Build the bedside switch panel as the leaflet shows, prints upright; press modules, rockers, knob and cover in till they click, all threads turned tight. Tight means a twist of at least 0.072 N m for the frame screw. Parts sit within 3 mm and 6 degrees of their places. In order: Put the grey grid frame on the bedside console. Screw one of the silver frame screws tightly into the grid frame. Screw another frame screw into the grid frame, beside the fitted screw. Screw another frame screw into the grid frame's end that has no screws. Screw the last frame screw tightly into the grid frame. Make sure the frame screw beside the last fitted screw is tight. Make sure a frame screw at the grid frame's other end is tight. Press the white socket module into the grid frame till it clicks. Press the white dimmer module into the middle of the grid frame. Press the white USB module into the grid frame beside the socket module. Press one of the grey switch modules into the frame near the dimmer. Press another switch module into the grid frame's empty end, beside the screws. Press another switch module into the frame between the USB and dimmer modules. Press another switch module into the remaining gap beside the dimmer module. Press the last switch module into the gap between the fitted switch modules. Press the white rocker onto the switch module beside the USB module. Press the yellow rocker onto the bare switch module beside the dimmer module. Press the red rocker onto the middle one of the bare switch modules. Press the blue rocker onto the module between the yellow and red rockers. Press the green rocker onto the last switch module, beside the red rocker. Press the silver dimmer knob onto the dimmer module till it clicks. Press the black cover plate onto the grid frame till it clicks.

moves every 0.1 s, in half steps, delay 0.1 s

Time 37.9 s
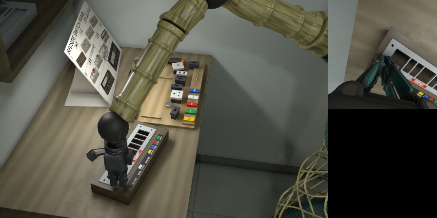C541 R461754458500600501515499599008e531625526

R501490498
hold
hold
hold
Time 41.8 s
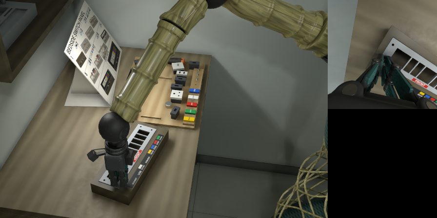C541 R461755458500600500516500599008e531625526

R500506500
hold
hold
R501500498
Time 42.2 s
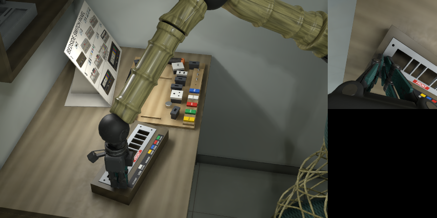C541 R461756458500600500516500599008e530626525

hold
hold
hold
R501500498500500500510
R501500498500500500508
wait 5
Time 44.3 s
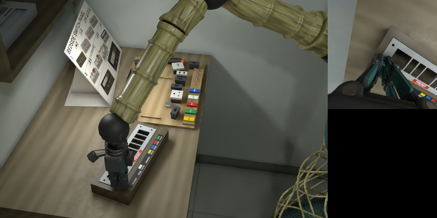C541 R461756458500600501516500599008e531626525

hold
R500502500
R501504498500508500500
R499504494500546500500
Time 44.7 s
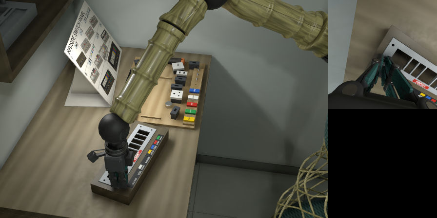C541 R461756458500600500518500598008e531626525

R496504492498586499500
R495504491498606499500
R492506491500610500500
R491506493500610500500
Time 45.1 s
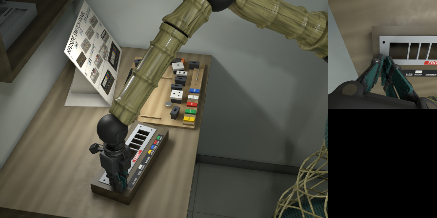C541 R460756457500600500572500569008e533623517

R489506494500610500500
R490506497500610500500
R488506499502610501500
R489506501502612501500
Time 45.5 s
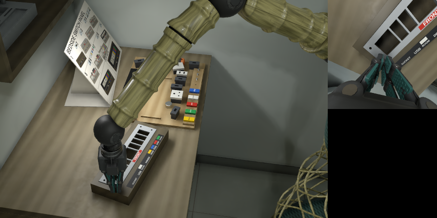C541 R458756456501600499600499492008e537621505

R490506503502610501500e525502433
R491504505500610500500e526504434
R492504507502610501500e525506439
R494506508502610501500e523510442
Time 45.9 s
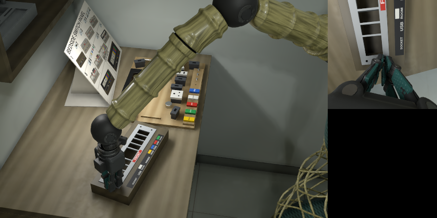C541 R456756457501600500553499415008e543621489

R495506509502610501500
R498506509502610501500
R500506510502612501500
R501506508500610500500
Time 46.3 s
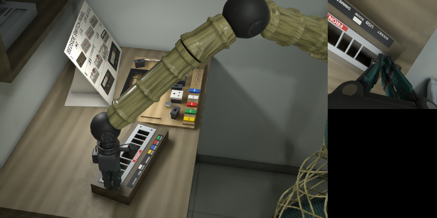C541 R456756460500600499473500404008e548623478

R504504508500606500500
R503504505503586500500e515508471
R502502504503564500500e504500495
R502502501500534500500
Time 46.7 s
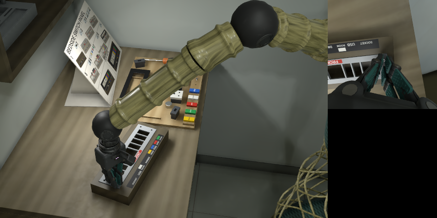C541 R457756461500600500423500436008e551625472

R500502500500512500500
hold
hold
R498502499500500500510
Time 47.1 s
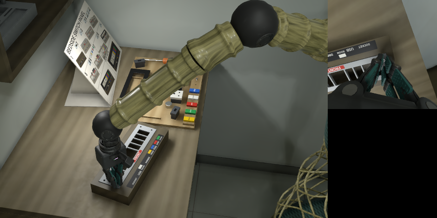C541 R457756461500600500417500444008e551624472

R498502499500500500508
hold
hold
R502500501500492500500
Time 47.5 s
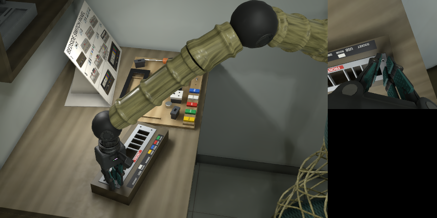C541 R456756461500600500417500444016e551625472

R500496497500454500500
R499492494500414500500
R498492493499396502500
R499494492499390502500
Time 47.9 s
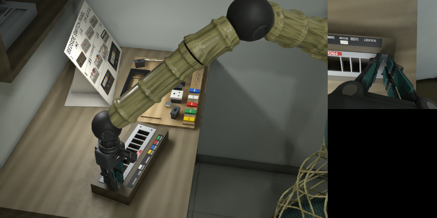C541 R456755460500600500449500414016e549623477

R499496492502390501500
R499498492502392501500
R502500491500392500500
R505498494500392500500
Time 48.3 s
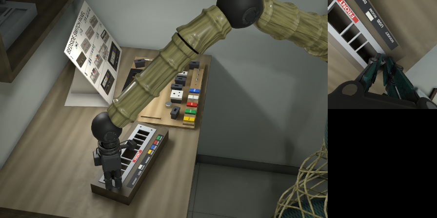C541 R456755458500600500530500405016e544620488

R507498495500392500500
R507500495500392500500
R508500496500392500500
R508500499500394500500
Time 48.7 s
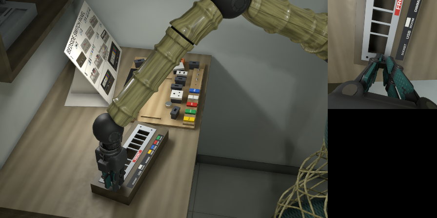C541 R458755457500600500595500468016e538620504

R508500499500392500500
R508500499500390500500
R509500502500390500500
R508500506500392500500
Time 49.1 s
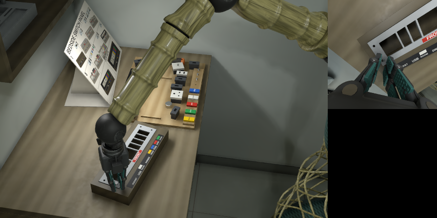C541 R459755457500600500592500540016e535622514

R507504508500392500500
R505506507500396500500
R502506504500416500500
R502504504500438500500
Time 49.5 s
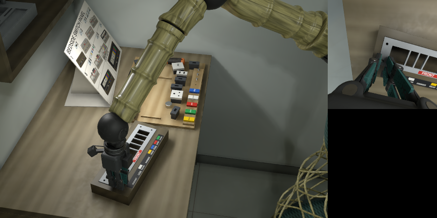C541 R460756458500600500536500593016e530626526

R502502501500466500500
hold
hold
hold
R500498500500502500484
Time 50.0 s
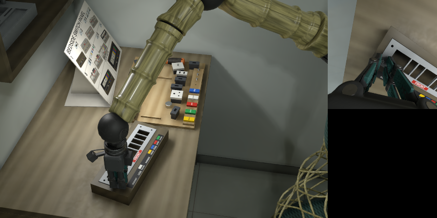C541 R460756459500600500515500599016e529629530

hold
hold
hold
R500500497500524500500
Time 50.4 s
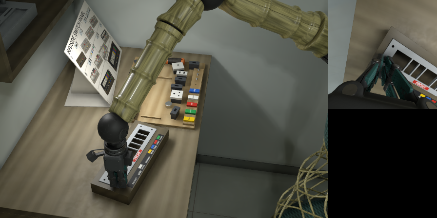C541 R460756459500600500516500599008e529629530

R499504494498568499500
R497504490498600499500
R496506489500608500500
R495506491500608500500
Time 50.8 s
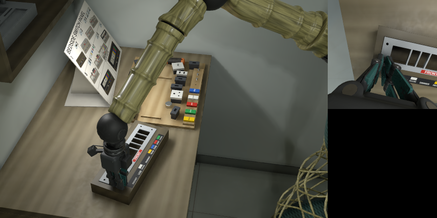C541 R460756458500600500565500576008e532625521

R493506492500610500500
R492506494500610500500
R492506497500610500500
R491506498500610500500
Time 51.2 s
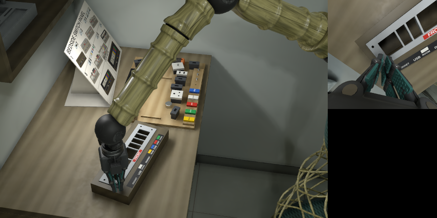C541 R458756457500600500600500502008e536622508

R493504499500608500500
R492504501500610500500
R493504502500610500500
R495504503502610501500
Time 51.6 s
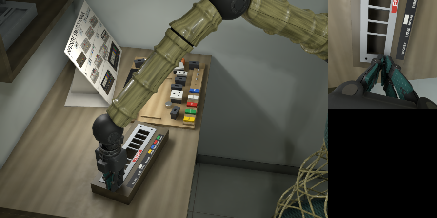C541 R457756457501600499576499435008e539621499

R496504505502608501500
R498504506500610500500
R499504507500610500500
R501504506502610501500
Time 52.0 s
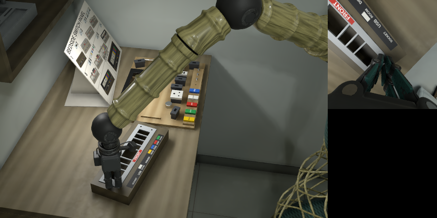C541 R456756459500600499493499400008e546621484

R502504507503610500500
R503504505501596498500
R502502504500574500500
R503502502502548501500e507504485
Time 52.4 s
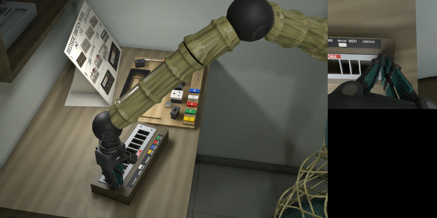C541 R457756460500600500427500432008e550623474

R502502501502522501500
R500502500500506500500
R500502500
hold
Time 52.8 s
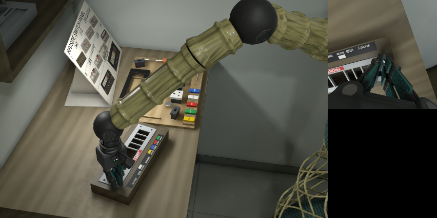C541 R457756461500600500417500444008e551623474

R500502500500500500510
R500502500500500500508
hold
hold
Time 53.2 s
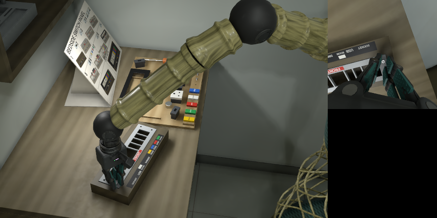C541 R457756461500600500417500444016e551623474

R498498499500474500500
R497494498500430500500
R495492496500400500500
R497492495500392500500
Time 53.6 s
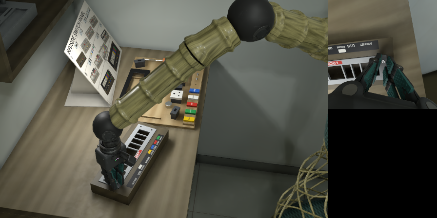C541 R457756460500600500433500426016e549622478

R496494492500392500500
R499498492499392502500
R502500491499390502500
R503498492500392500500
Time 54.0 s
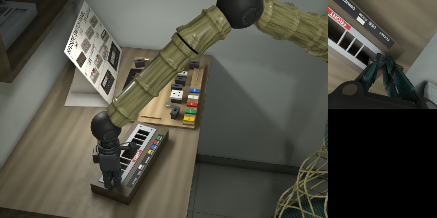C541 R456755459500600500520500402016e542620493

R503498492500392500500
R505500494500392500500
R508500496500392500500
R510500497500390500500
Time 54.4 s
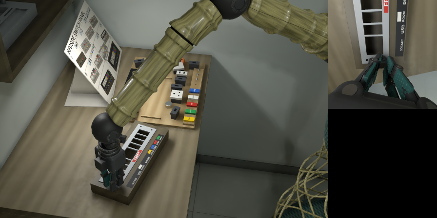C541 R457755457500600500586500449016e537621505

R510500497500392500500
R508502499500392500500
R508502503500390500500
R509500505500390500500
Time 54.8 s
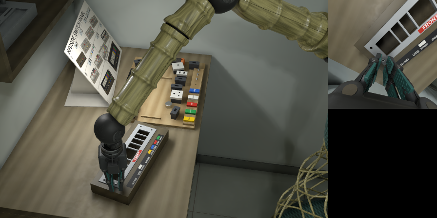C541 R459755457500600500596500529016e533624517

R506500505500390500500
R506504505500392500500
R503508505500406500500
R503506505498426499500
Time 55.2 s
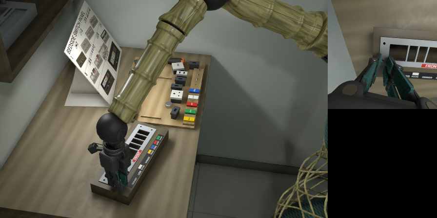C541 R460756458500600501543500590016e529628528

R502502504498452499500
R502500501500480500500
hold
hold
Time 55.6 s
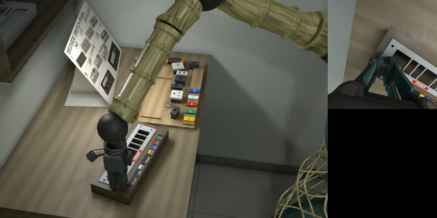C541 R460756459500600500515500599016e528630532

hold
R500500500500500500484
hold
hold
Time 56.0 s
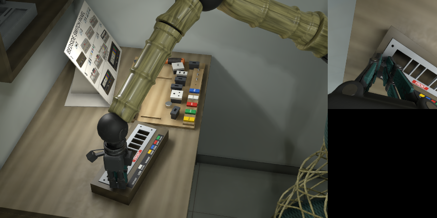C541 R460756459500600500515500599010e528630532

hold
R500500497500526500500
R498502493500570500500
R497504490500598500500
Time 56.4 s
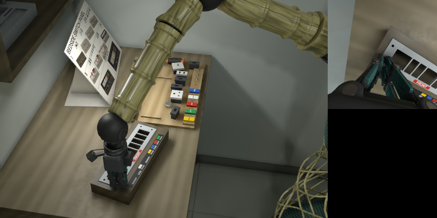C541 R460756458500600500530500595008e529629528

R495504491500608500500
R493504492500610500500
R492504494500610500500
R494504495502610501500
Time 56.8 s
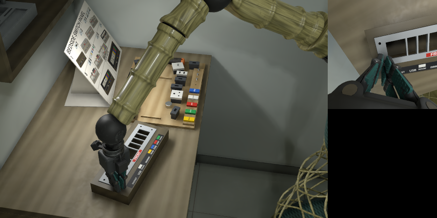C541 R459756457501600500585500552008e532625519

R492504497502610501500
R491504498500608500500
R492504501500608500500
R493504502502608501500
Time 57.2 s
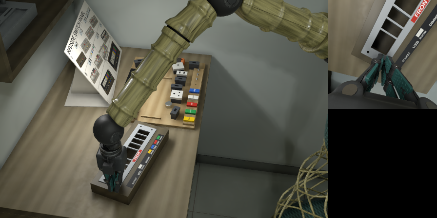C541 R458756457501600500596499471008e536622507

R495504503502608501500
R495504503502610501500
R496504505500610500500
R498504506500608500500
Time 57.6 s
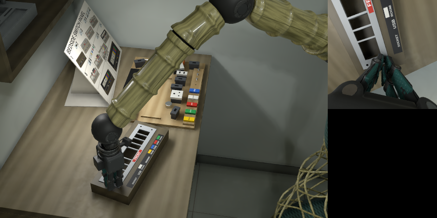C541 R456756458500600500543500410008e541621495

R499504507502608501500
R502504507503610500500
R503504505501612498500
R503502505500596500500
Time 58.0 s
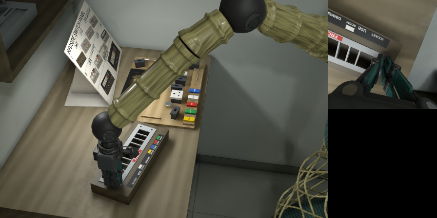C541 R456756460500600499462500407008e546622483

R505502504502574501500
R503502502503548500500
R502500501503520500500
R500502500500504500500
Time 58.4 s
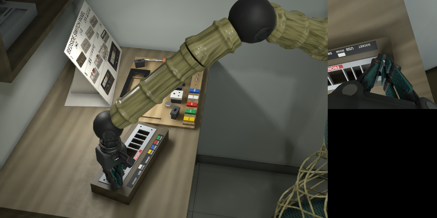C541 R457756461500600500418500443008e550623475

hold
R500502500500500500500
R500502500500500500510
R500502500500500500508
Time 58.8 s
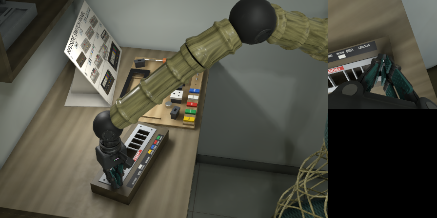C541 R457756461500600500417500444008e550623474

R501502498
hold
hold
hold
R498500499500474500500
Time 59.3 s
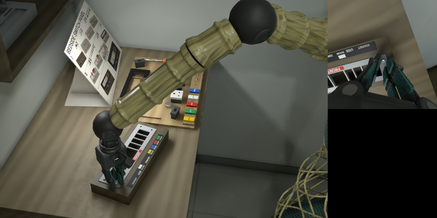C541 R457756461500600500417500444016e550623474

R497494498500430500500
R495492496500402500500
R497492495500392500500
R499496492499392502500
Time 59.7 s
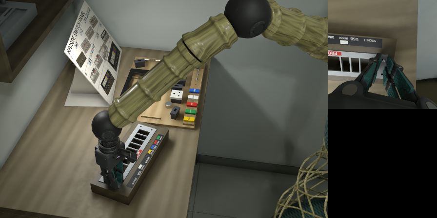C541 R456755460500600500450500414016e548622481

R500498490499392502500
R502498491500390500500
R502498491502392501500
R503500492500394500500
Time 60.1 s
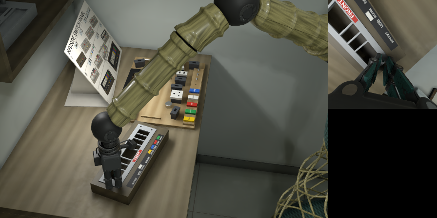C541 R456755458500600500531500405016e542620493

R508500493500392500500
R507500498500390500500
R507500498500390500500
R510500497500392500500
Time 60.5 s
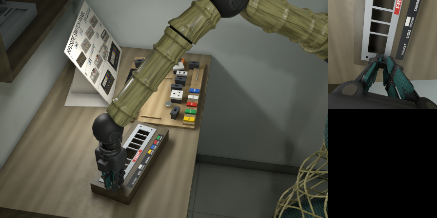C541 R457755457500600500591500458016e538621505

R508500499500392500500
R509500502500392500500
R508500503500392500500
R506502505500390500500
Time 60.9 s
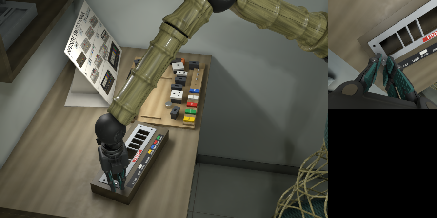C541 R459755457500600500587500549016e532624520

R505504507500392500500
R505506507500404500500
R503506505498426499500
R500502503500454500500
